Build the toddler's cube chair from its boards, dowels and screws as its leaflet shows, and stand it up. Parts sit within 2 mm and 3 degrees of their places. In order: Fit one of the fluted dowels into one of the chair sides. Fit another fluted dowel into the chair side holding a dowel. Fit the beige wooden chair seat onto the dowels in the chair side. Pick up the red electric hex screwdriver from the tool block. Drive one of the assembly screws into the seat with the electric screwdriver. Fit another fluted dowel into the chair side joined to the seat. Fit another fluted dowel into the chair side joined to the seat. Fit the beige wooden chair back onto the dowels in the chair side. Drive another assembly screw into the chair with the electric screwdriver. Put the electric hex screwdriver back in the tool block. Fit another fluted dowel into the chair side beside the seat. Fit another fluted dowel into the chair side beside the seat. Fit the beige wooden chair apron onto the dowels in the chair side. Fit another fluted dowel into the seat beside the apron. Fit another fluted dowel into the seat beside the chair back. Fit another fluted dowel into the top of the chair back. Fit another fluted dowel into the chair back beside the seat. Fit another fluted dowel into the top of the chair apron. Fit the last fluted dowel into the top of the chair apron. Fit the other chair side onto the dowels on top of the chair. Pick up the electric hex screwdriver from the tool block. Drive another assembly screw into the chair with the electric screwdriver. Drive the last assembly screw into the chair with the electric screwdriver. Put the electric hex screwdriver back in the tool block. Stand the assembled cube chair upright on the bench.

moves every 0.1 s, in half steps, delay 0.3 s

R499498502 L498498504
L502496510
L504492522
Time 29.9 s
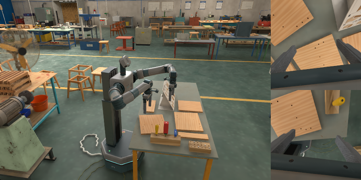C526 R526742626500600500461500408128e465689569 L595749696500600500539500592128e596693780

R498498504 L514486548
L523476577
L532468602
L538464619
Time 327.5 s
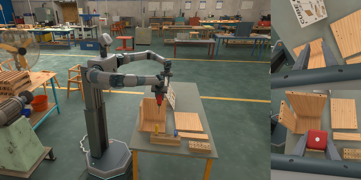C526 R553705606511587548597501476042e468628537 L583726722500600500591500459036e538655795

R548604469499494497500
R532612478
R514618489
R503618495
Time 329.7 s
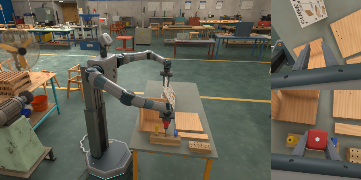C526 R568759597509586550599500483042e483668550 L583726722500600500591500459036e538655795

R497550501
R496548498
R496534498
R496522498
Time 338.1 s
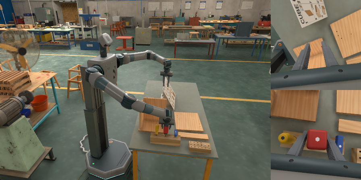C526 R568774597509586550598500483068e485678555 L583726722500600500591500459036e538655795

R496484495
R495468488
R493440478
R492412469
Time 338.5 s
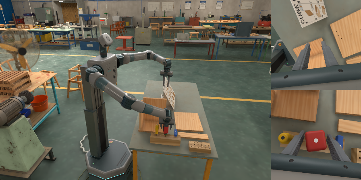C526 R568773597509586550598500483070e485678554 L583726722500600500591500459036e538655795

R491386461
R489374460e484418465
R489366465e484414469
R490364472e486418475
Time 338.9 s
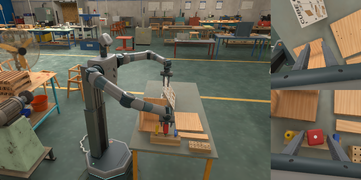C526 R567763593509586550598499483070e483673550 L583726722500600500591500459036e538655795

R493368483
R496378491
R496404498
R496434500
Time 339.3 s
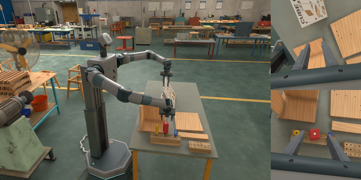C526 R566741588510586550598499482070e479658543 L583726722500600500591500459036e538655795

R496466500
hold
hold
hold
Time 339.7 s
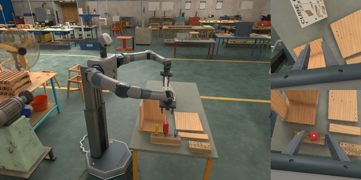C526 R566725587509586550598499483070e477648541 L583726722500600500591500459036e538655795

hold
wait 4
B500500502
B499499507
R497498501 B499497515
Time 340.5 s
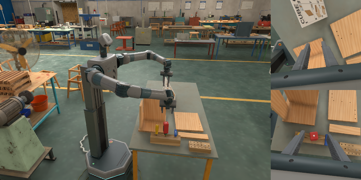C526 R566724587509586550598500483070e477647541 L583726722500600500591500459036e538655795

B498495523
B498494531
B497493539
B497491546
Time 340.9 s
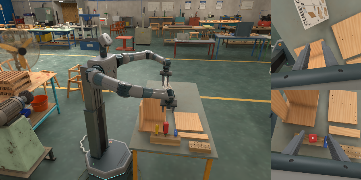C526 R568725591508586550599500486070e479647542 L581726727500600500593500462036e535655797

B496490552
B496489559
B496488565
B496487570
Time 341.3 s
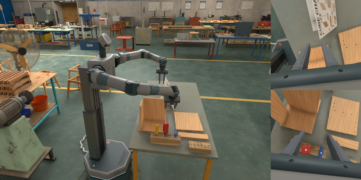C526 R576725608501586551600500498070e492647548 L572726744500600500596500473036e519655808

B495486574
B495485578
B495484581
B495484583
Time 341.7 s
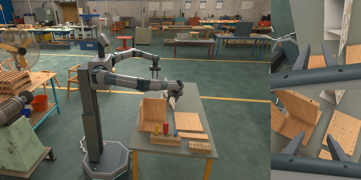C526 R583725637491586550599500517070e512647561 L553726770500600500600500493036e490655821

B494484585
B494484586
B495484586
B495484584
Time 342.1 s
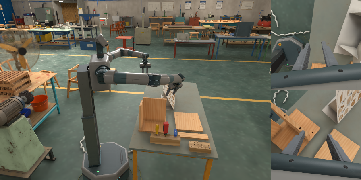C526 R585725674480586547592500540070e534647583 L524726795500600500599500517036e451655831

B495484582
B495485580
B495486577
B495486573
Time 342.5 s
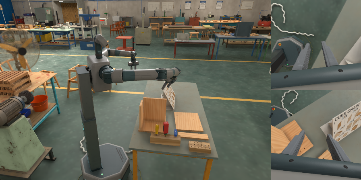C526 R577725712469586540579500562070e550647611 L488726814500600500591500541036e408655830

B495487569
B496488564
B496490557
B497491550
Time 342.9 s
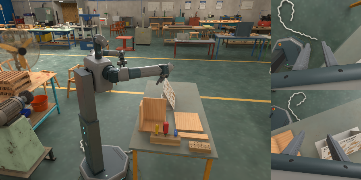C526 R562725742461586532563500578070e559647639 L452726823500600500580500560036e371655820

B497492544
B497493537
B498494529
B499496520
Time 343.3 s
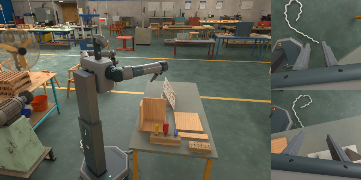C526 R547724763456586525549500587070e560647661 L426726824501600500569500572036e344655807

B499498513
R502500496500500500500
R499498497
hold
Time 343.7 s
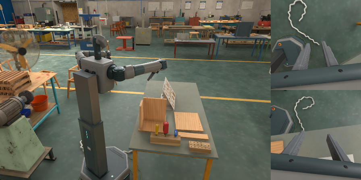C526 R539724771454586522542500591070e560647673 L413726823501600500563500577036e332655799

hold
R501498494500500500460
R505498487500496500460
R510498472500490500460
R520496448503480499483
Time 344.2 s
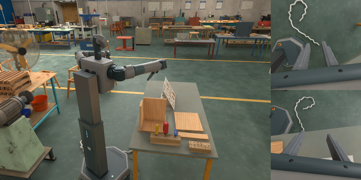C526 R538725772454586521542500591070e560647674 L412726823500600500563500578036e330655798

R533496423503470499500
R546494398504460497500
R554494379504452497500
R558494370504448497500
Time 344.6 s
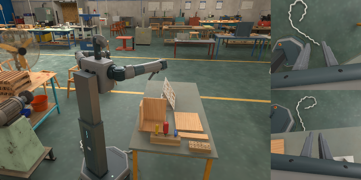C526 R540724768453586519537500593016e561647672 L412726823500600500563500578036e330655798

R560494367504448497500
R560494367504446497500
R560494367504446497500
R560494367504446497500
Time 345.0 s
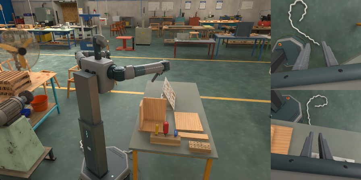C526 R548724750451587509512497599016e566647661 L412726823500600500563500578036e330655798

R560494367503446499500e512494446
R562494368501446498500
R562494368502446496500
R564496369502448496500
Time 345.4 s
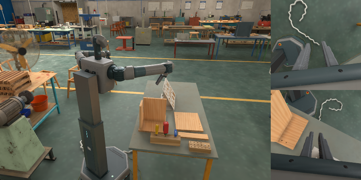C526 R559723728452587496481494598016e569647649 L412726823500600500563500578036e330655798

R564496369504448497500
R564494369504446497500
R564496369504446497500
R565498371502446496500e500490435
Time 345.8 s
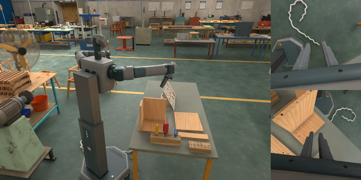C526 R569722705456588483451492587016e571646637 L412726823500600500563500578036e330655798

R564506373502448496500
R562520377502448496500
R560540380502450496500
R557558385504452497500
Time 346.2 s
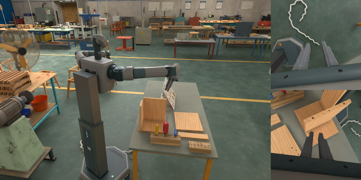C526 R580722683465590473427491567016e572645623 L412726823500600500563500578036e330655798

R554568391504454497500
R555574393504456497500
R554574395502456496500
R554574395502456496500
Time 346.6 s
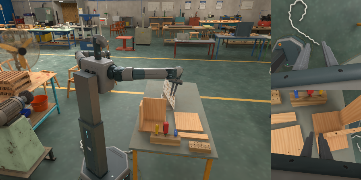C526 R591728663475591466410492543016e571647611 L412726823500600500563500578036e330655798

R553574397504456497500e488518449
R553574397505456496500e486516448
R553574397505456496500
R553574397505456496500
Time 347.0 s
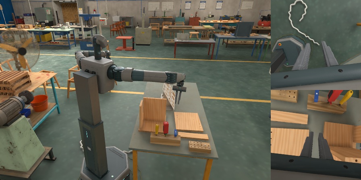C526 R601741645486592462402492518016e569651600 L412726823500600500563500578036e330655798

R553574397504456497500
R553574397504456497500
R553574397505456496500
R554574400505456496500
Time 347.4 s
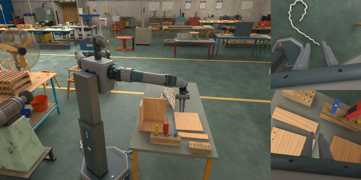C526 R610754627497593462401493491016e567654590 L412726822500600500563500578036e330655798

R554572400505456496500
R553572401505456496500
R554572400505456496500
R553574401505456496500
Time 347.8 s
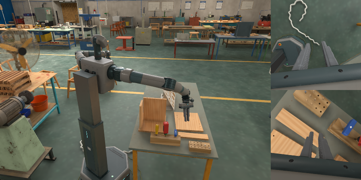C526 R620768610508593465406495466016e563658583 L413726822500600500563500578036e330656798

R552572403505456496500
R547568409505460496500e502534513
R543558421504464497500
R533542441502472496500
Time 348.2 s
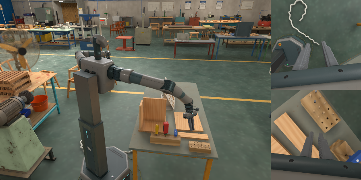C526 R629781593517594470418497443016e562662579 L413726822500600500563500578036e330656798

R523526460502482496500
R510512480502490496500
R503504490501496498500
hold
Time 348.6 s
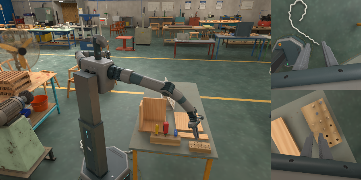C526 R637792578524594477433499426016e562667581 L413726822500600500563500578036e331656798

hold
hold
R497496501
hold
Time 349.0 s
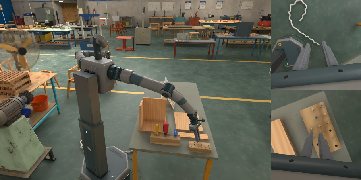C526 R638794576526594479436500423016e561669582 L413726822500600500563500578036e331656798

R497502501
R496512503
R495520504
R496524503
R497520501
hold
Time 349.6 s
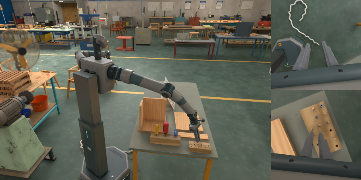C526 R638795576526594478436500423016e562670582 L413726822500600500563500578036e331656798

hold
hold
R497498501498500499484
hold
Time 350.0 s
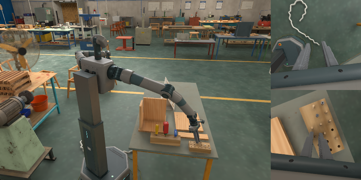C526 R638799576526594478436500423016e562673585 L413726822500600500563500578036e331656798

hold
hold
R498496499
R498484499
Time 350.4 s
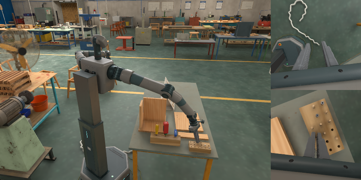C526 R638799576526594478436500423006e562673585 L412726822500600500563500578036e331656798

R497468501
R492444512500504500500
R483426529502508501500
R467426559502514501500
R455436587500520500500
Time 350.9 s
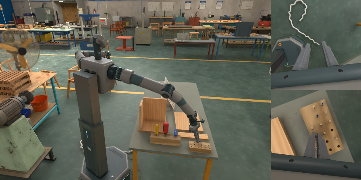C526 R638797576526594478436500423006e562672584 L413726822500600500563500578036e331656798

R447446607500526500500
R444450617500528500500
R444450617500530500500
R442452616500528500500
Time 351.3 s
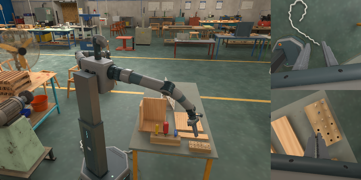C526 R634786585525594476431500428006e561663578 L412726822500600500563500578036e331656798

R442452616500528500500
R440452615500528500500
R441452618500528500500
R442452616499530502500
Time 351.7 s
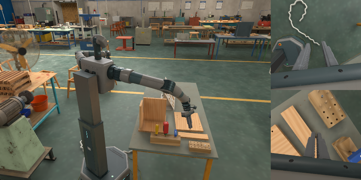C526 R625777605521594473420500441006e562660579 L413726823500600500563500578036e331656798

R441452618499528502500
R442452616499528502500
R442452616500528500500
R441452618502530501500
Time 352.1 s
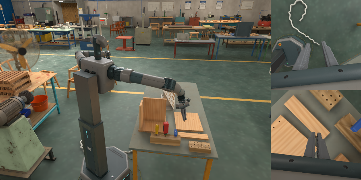C526 R615769625516594470411501455006e565659586 L413726822500600500563500578036e331656798

R442452616500530500500e521490590
R441452618499528502500
R441452618500528500500
R441452618500528500500
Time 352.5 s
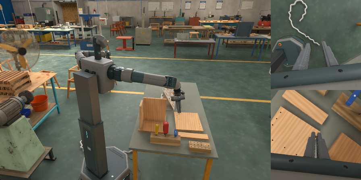C526 R606762645511594467404501471006e568659598 L413726823500600500563500578036e330656798

R442452616500528500500
R443452615500528500500
R442452616502528501500
R440456615502528501500e497488609
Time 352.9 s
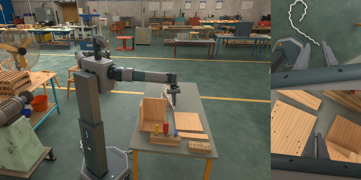C526 R596754666505594466401501488006e571657613 L412726823500600500563500578036e330656798

R440474611502528501500
R442500594500526500500
R456548549500520500500
R471590503
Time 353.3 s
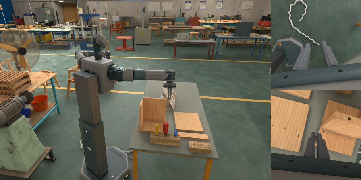C526 R587746686499594466400500504006e572656629 L412726823500600500563500578036e330656798

R486618466
R491628452
R493628449
R490628450
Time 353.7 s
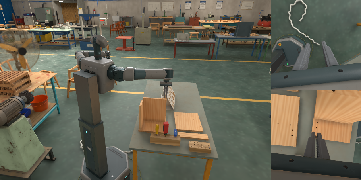C526 R579751698494594465401500517006e570659641 L412726823500600500563500578036e330656798

R487624446
R483620442
R481610436e490550481
R479596437
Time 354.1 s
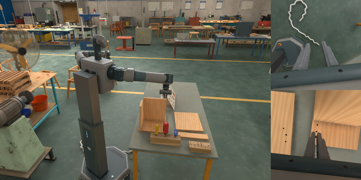C526 R577773690494594466402500517006e569670638 L412726822500600500563500578036e330656798

R483574455
R489552474
R496528491
hold
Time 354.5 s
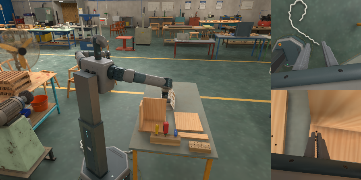C526 R574793680494594466401500517006e568679635 L412726823500600500563500578036e330656798

R500502500
hold
hold
hold
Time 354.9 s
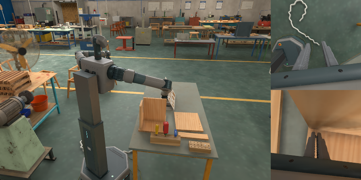C526 R573800677494594466401500517006e567683634 L412726823500600500563500578036e330656798

hold
R498498499
R497498501
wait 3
R500500496
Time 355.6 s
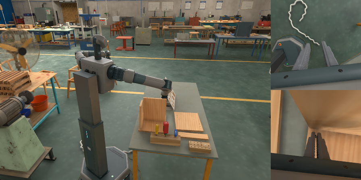C526 R573800677494594466401500517006e567683634 L412726823500600500563500578036e330656798

R499502493
R500506491
R499508493
R500508496
R498508499
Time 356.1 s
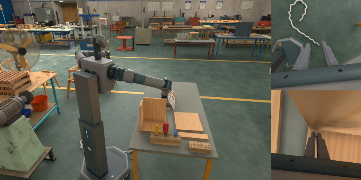C526 R573801677494594466401500517006e567683634 L412726823500600500563500578036e330656798

R498510499
R498510499
hold
R499508497
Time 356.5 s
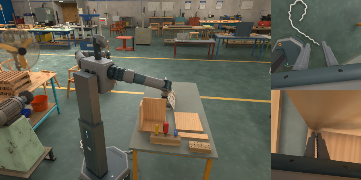C526 R573802676494594466401500517006e566684634 L412726823500600500563500578036e330656798

hold
R499506497
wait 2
Re500496513
Re502484526
Re504472536
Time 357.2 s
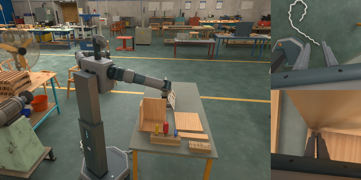C526 R573803676494594466401500517006e566684635 L412726823500600500563500578036e330656798

Re504468545
Re502466544
Re500468547
Re498468551
